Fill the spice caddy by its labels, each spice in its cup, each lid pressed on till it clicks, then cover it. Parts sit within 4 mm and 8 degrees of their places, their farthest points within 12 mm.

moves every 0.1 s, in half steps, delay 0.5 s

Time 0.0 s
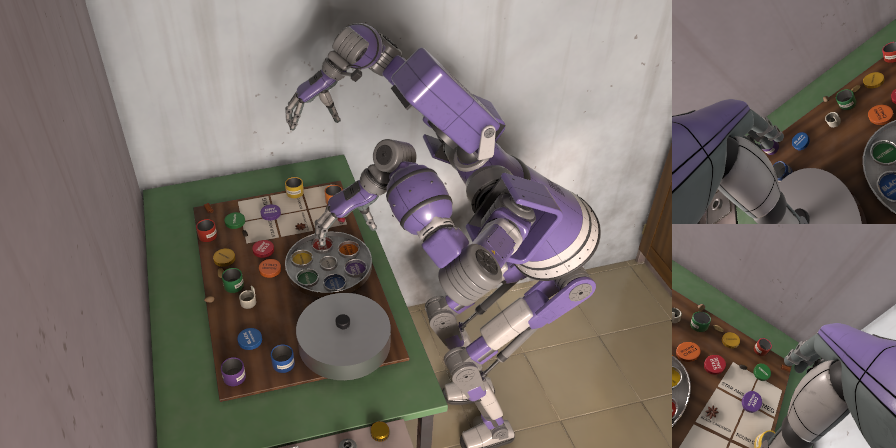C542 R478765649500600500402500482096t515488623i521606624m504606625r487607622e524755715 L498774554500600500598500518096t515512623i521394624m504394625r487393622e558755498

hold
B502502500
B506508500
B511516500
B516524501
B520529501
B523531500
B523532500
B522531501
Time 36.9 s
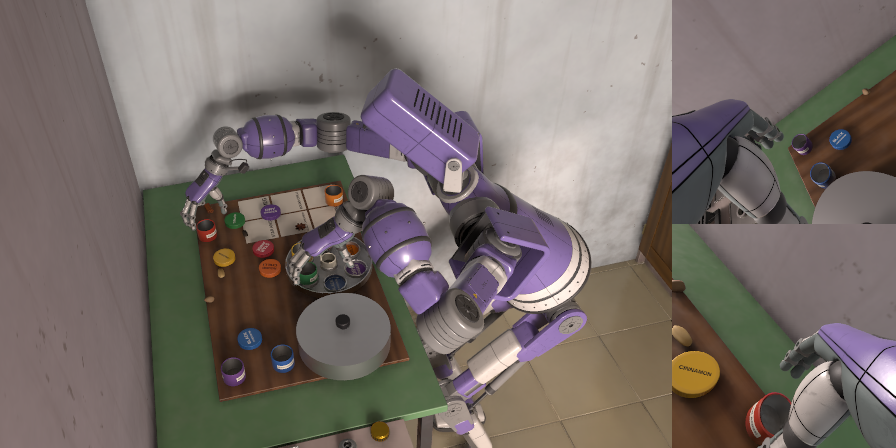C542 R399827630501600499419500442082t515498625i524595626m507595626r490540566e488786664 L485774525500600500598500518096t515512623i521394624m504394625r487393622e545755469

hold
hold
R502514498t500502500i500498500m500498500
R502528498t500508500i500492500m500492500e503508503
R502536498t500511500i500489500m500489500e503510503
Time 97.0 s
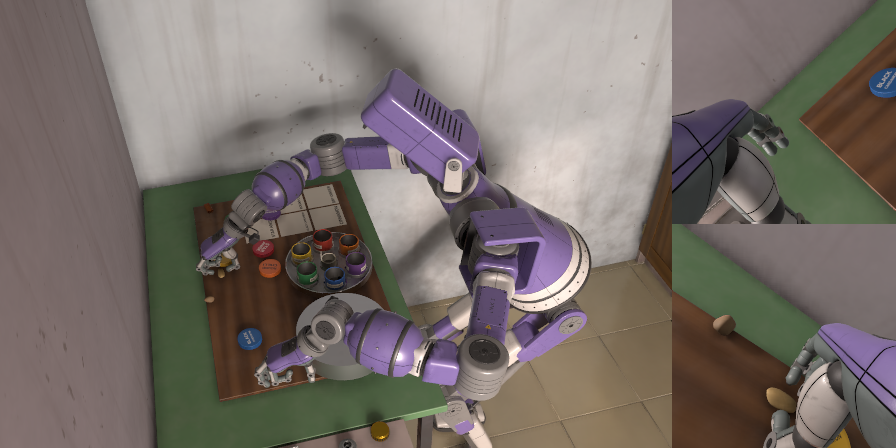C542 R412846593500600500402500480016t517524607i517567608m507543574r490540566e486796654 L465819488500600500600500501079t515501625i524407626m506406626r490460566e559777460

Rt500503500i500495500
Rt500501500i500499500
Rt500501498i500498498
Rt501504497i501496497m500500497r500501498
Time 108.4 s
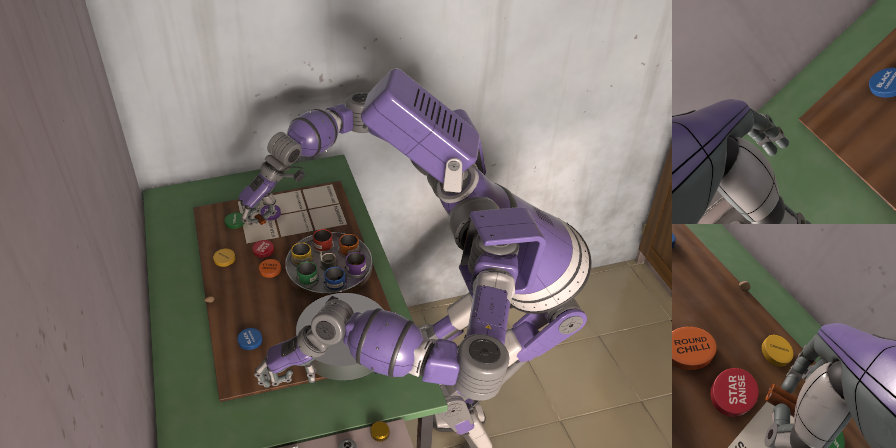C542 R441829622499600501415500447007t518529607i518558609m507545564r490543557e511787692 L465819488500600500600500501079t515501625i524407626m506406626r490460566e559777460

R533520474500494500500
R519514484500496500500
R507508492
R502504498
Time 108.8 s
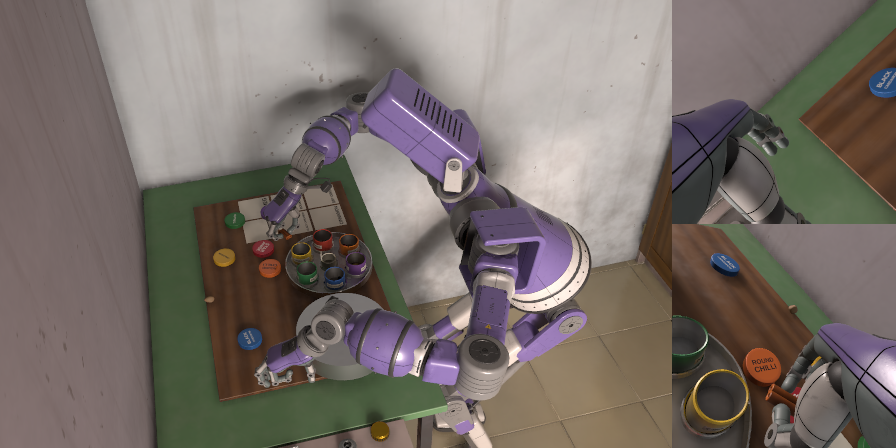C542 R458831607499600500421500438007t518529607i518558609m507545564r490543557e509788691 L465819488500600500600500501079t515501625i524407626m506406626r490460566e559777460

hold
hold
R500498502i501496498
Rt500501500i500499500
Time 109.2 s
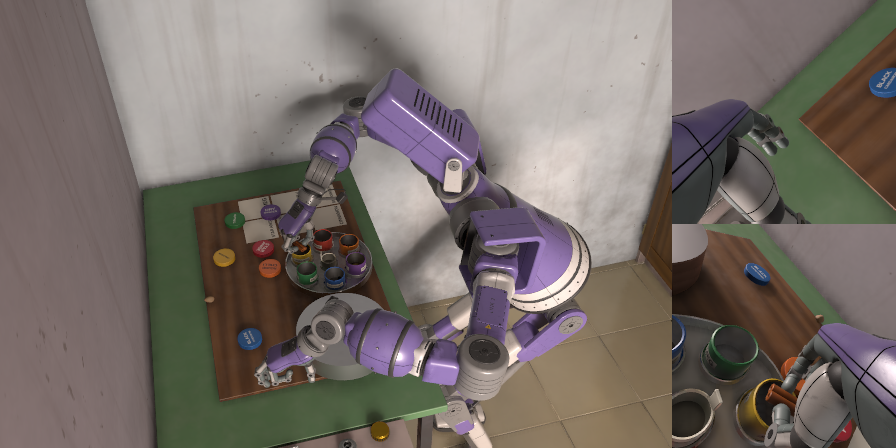C542 R465834602499600501424500435007t518529607i518558609m507545564r490543557e508790689 L465819488500600500600500501079t515501625i524407626m506406626r490460566e559777460

R500498502t500499500i500501500
R500498502t500498500i500501500
R500496500t500497500i500502499
R500494500t500497500i500502499
R500480500t499495500i499507500m500500502r500499501
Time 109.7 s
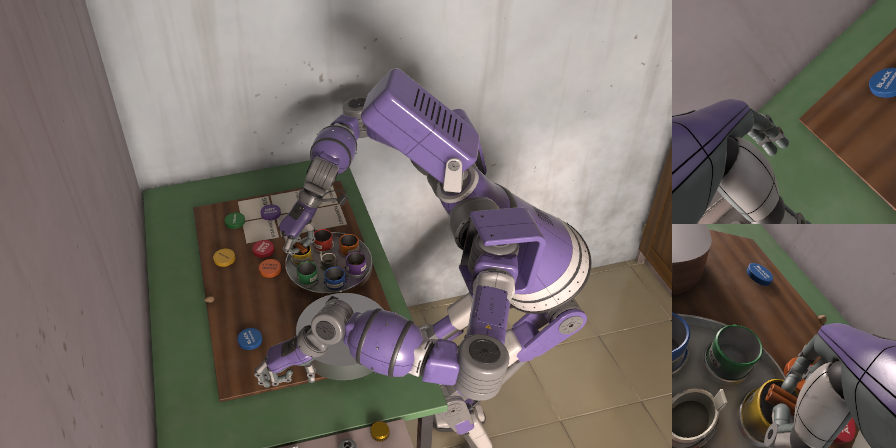C542 R465834602499600501424500435008t518529607i518558609m507545564r490543557e508789689 L465819488500600500600500501079t515501625i524407626m506406626r490460566e559777460

R495466497t497490501i498513499m500499505r500498504
R467470481500496498500t497487506i498517500m500499507r500499505
R434482463500492498500t498490505i498513502r500499506
R413492452500488500500t500496501m499500505e447500444
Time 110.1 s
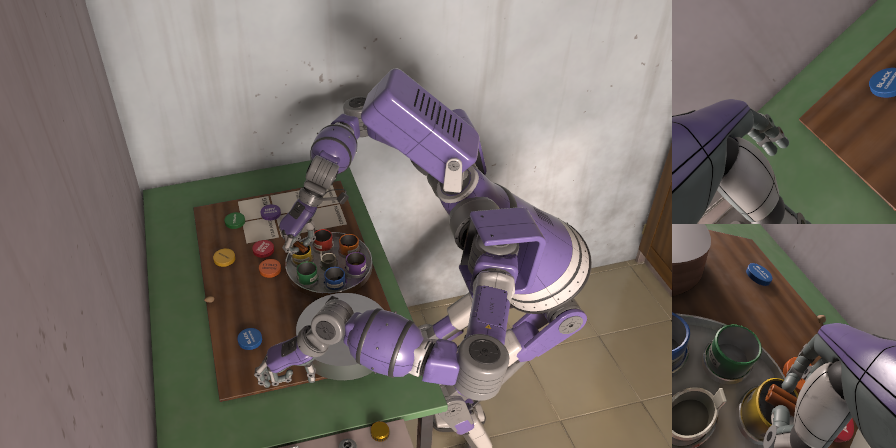C542 R465834603499600500424500435011t518526607i518560608m507545564r490543557e508789690 L465819488500600500600500501079t515501625i524407626m506406626r490460566e559777460

R406496447500488502500t501501497r500499503e444500433
R400498445498488502500e444500424
R400500445498488500500t500501499m500500501
R402502446500488500500
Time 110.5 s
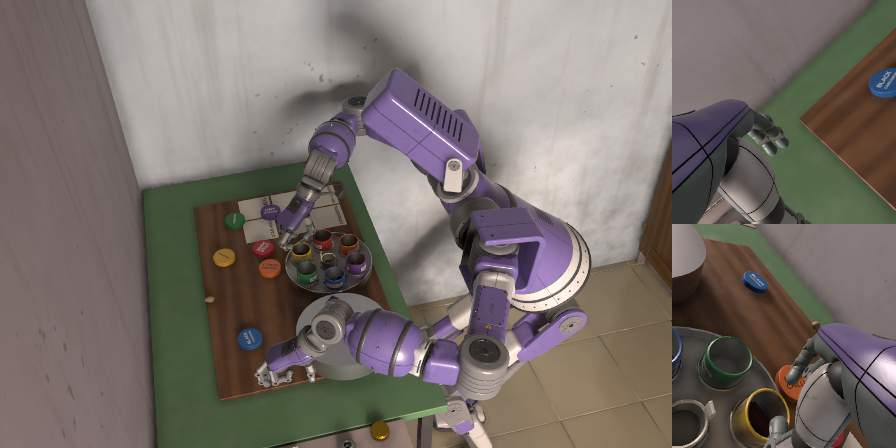C542 R460828600500600500425500433030t515514611i516576608m507544570r490541562e503788685 L465819488500600500600500501079t515501625i524407626m506406626r490460566e559777460

R400508445500488502500
R402518446500488502500
R404524448498488502500
R413532452498490502500
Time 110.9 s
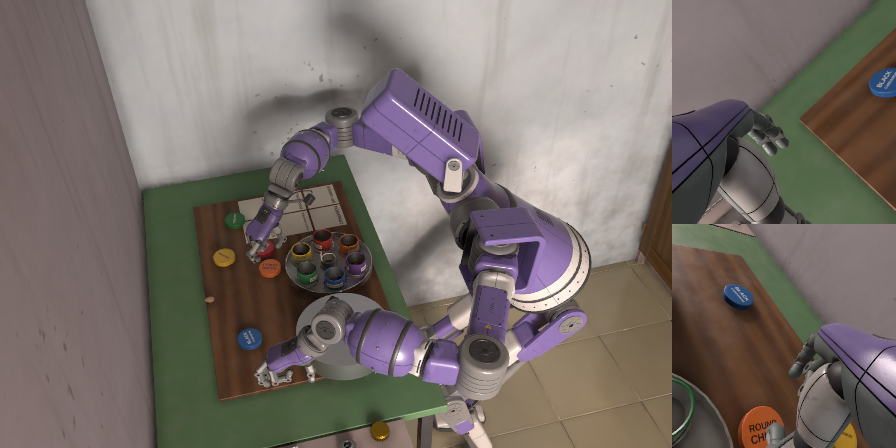C542 R438827587501600500432500426033t516514609i515580610m506544574r490540566e491788669 L465819488500600500600500501079t515501625i524407626m506406626r490460566e559777460

R430536462500492502500
R451534474500494502500
R472526486
R487516495
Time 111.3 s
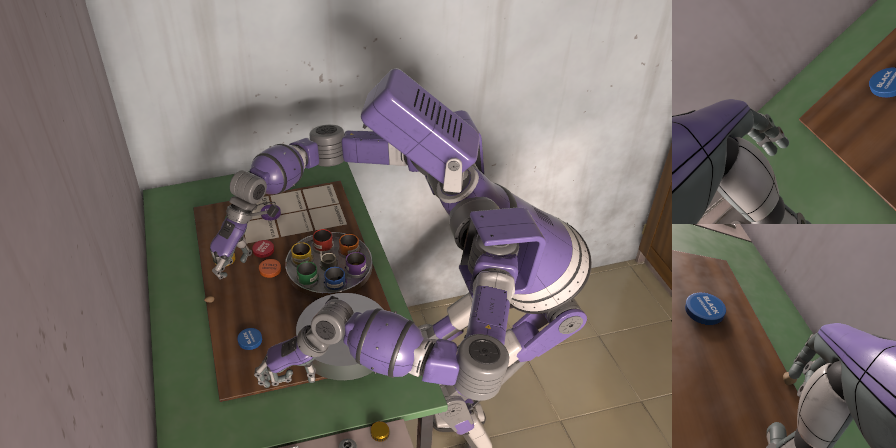C542 R419830577501600500439501421033t516514609i515580610m506544574r490540566e483789646 L465819488500600500600500501079t515501625i524407626m506406626r490460566e559777460

hold
R498500500500500502500
hold
R500502500t501503497i501497497
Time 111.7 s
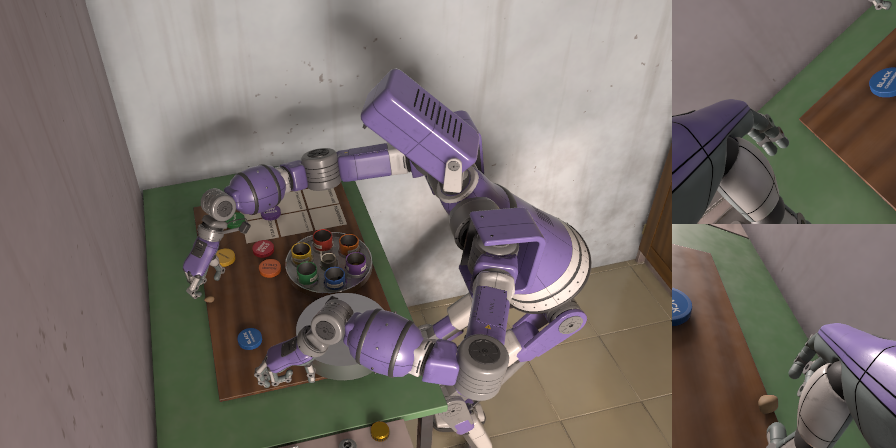C542 R407836570501600500443500418033t516514609i515580610m506544574r490540566e482790626 L465819487500600500600500501079t515501625i524407626m506406626r490460566e559777460

R504516499t501509497i501492497
R505530497t501512498i501489498
R505536497t501511499i501488500
R505534497t501508500i501488501
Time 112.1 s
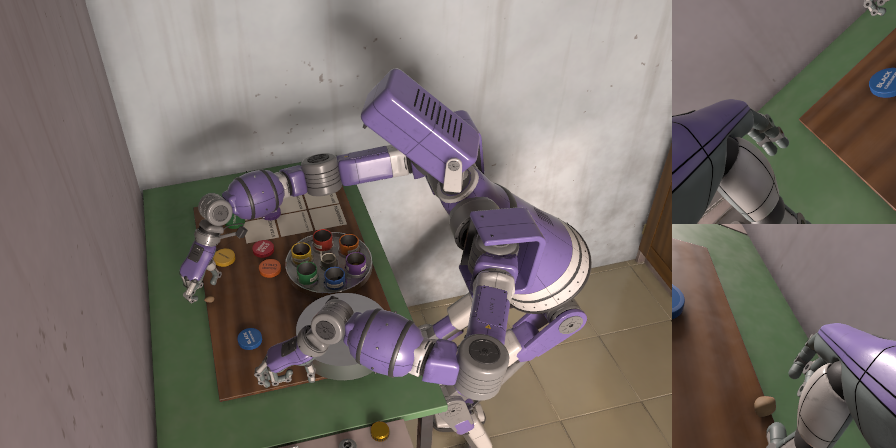C542 R405838569500600500443500417033t516514609i515580610m506544574r490540566e482790625 L465819488500600500600500501079t515501625i524407626m506406626r490460566e559777460

R503524497i502489500
R502514500t501503500i501494500
R500504500500500502500t499498500i500499499
Rt499497499i500498498m500500499r500500499
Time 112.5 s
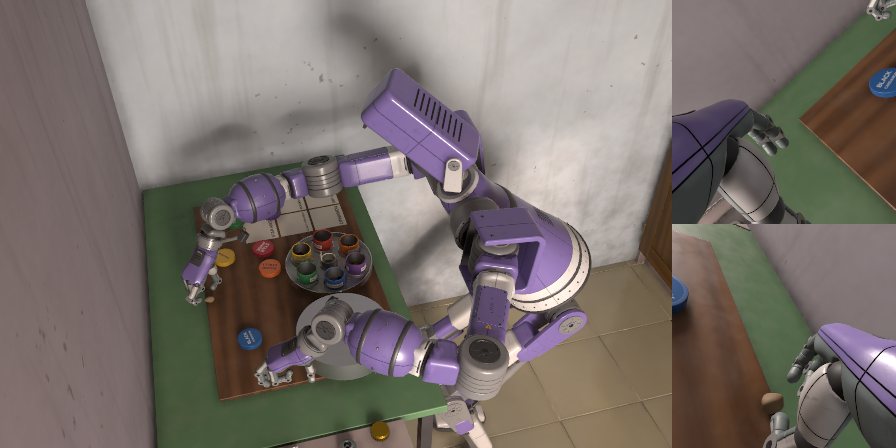C542 R406844569500600500443500418014t517526606i517567608m506544574r490540566e482793626 L465819488500600500600500501079t515501625i524407626m506406626r490460566e559777460

Rt500500498i501496497m500500497r500500497
Rt501503498i501495498
Rt501505498i501495499m500500497r500500497
Rt500505499i500494499m500500497r500500497
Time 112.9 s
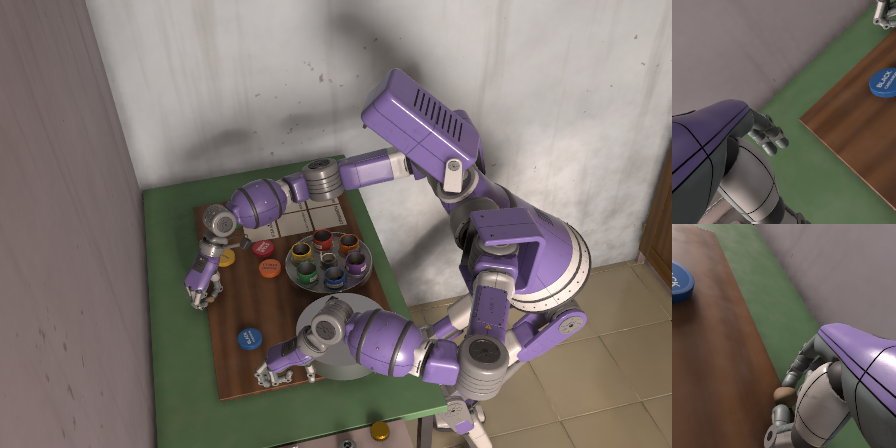C542 R407846569500600500443500418009t517528607i518561609m506544574r490540566e482795626 L465819488500600500600500501079t515501625i524407626m506406626r490460566e559777460

Rt500505499i501493498m500500497
Ri501492497m500500497r500501497
Rt500503498m500500497
R502492500t499502498m500500497r500501497
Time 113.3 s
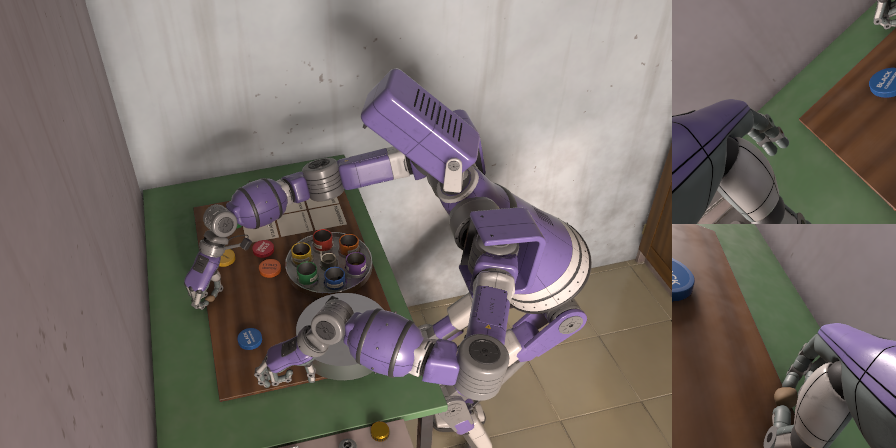C542 R407846569500600500443500418008t518528606i519560607m506544571r490540562e482795626 L465819488500600500600500501079t515501625i524407626m506406626r490460566e559777460

R504480501t499501498i501492496m500500497
R515464503i501493496m500500497r500501498e495480534
R528452508m500501498
R553446515t500501499i501494497r500502499
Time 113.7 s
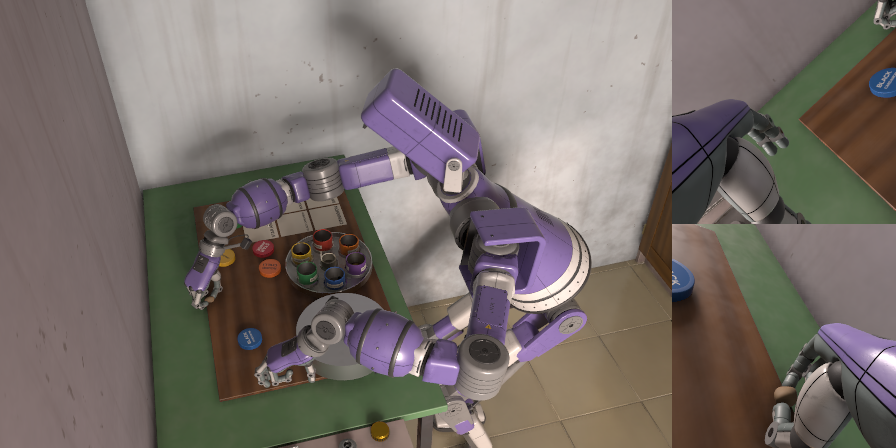C542 R407846569500600500443500418007t518530607i518560609m506544567r490541559e482795626 L465819488500600500600500501079t515501625i524407626m506406626r490460566e559777460

R574448518r500501500
R587456522
R595468524
R600482525e525494583
